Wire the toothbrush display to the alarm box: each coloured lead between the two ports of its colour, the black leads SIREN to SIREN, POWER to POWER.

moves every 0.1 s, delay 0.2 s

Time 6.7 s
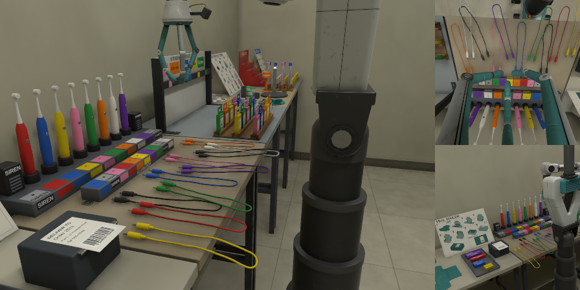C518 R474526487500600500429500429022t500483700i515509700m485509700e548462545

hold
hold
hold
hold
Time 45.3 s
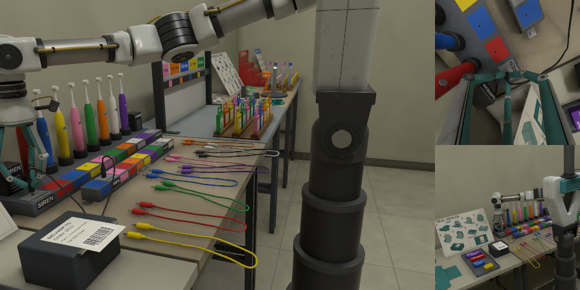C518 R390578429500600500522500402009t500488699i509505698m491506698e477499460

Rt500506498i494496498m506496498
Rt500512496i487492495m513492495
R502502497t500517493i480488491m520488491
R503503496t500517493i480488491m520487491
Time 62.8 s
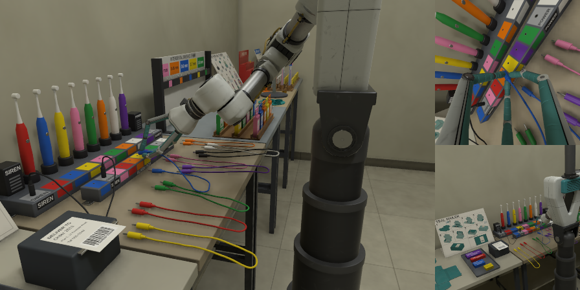C518 R446577488429567522564574480010t500488698i509505698m490505698e555505537

R492449479494500479500i488494495
R483467465494499478500e441483490
R475483454493500477500e428490479
R469495447493500477500
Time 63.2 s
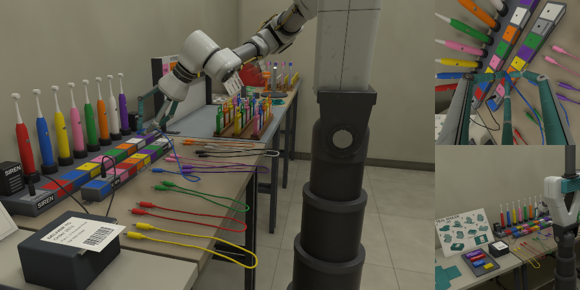C518 R445559484445582517578557475010t500488698i509505698m490505698e542496538

R467499444493500477500
R466501443493500477500
R466501443493500478500
R468502446494500479500
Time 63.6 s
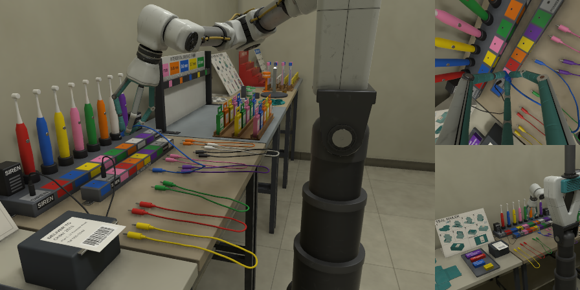C518 R435559463473596509591529471010t500488698i509505698m490505698e514495525

R471501451494500481500
R479501462496500486500i488494495m513493494
R486500474497500491500
R494500486
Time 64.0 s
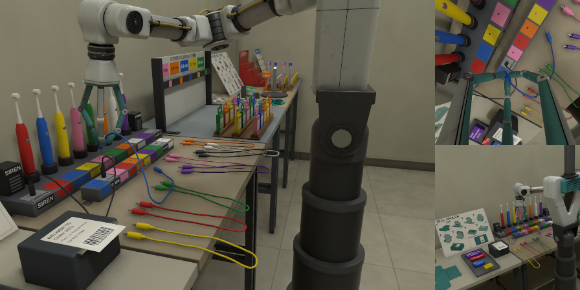C518 R426560447494600502595506470010t500488698i509505698m490505698e495494507

hold
R500499498499500500500
hold
hold
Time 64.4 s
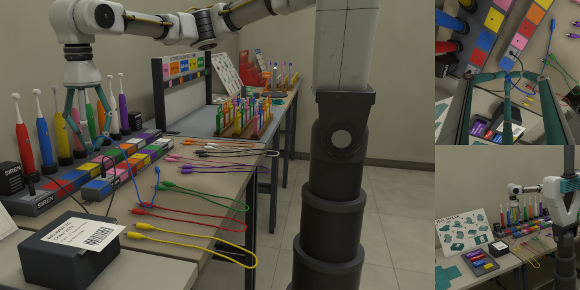C518 R424560442500600500595500470010t500488698i509505698m491506698e492493504

hold
R501503499
R502509500
R503521500
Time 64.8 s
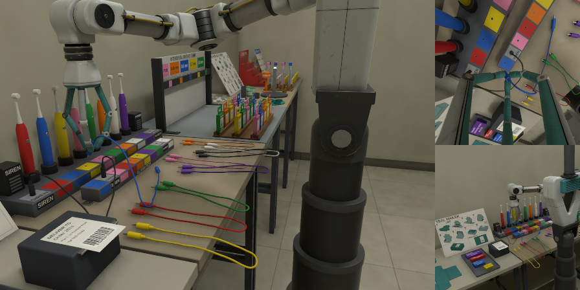C518 R424561442500600500595500470010t500488698i509505698m491506698e492494504

R504530501i487495495m513494495
R505534500
R504531500
R503526500
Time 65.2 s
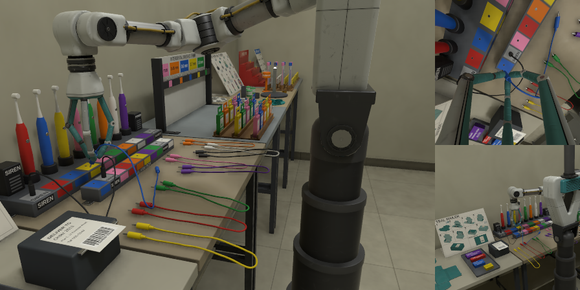C518 R425569443500600500595500470010t500488698i509505698m491506698e494498504

R502520500
R501514499
R501509499t500510497i488492495m513492495
R497504499
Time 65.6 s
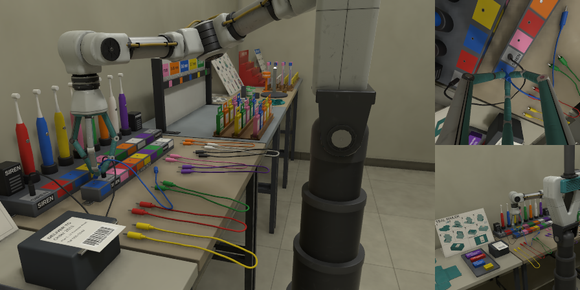C518 R425578443500600500595500470010t500488698i509506698m491506698e495502503

R495501500501500500500
R492500501
R491500502
R490501503
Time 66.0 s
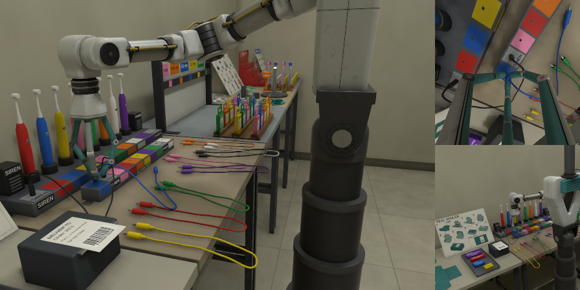C518 R424578443500600500595500470009t500489698i508506698m490506698e494502502

R491502503
R495502501
R499503500
R501504499
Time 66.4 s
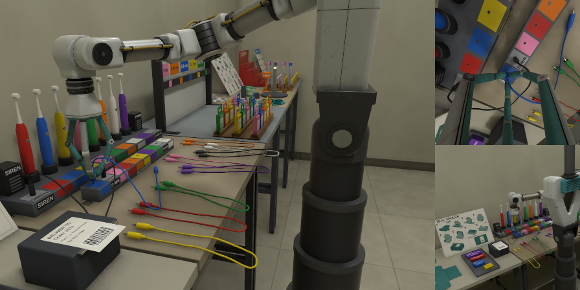C518 R421579444500600500595500470008t500490698i508505698m491506698e493501500

R502505499
R502506499
R502507500
hold
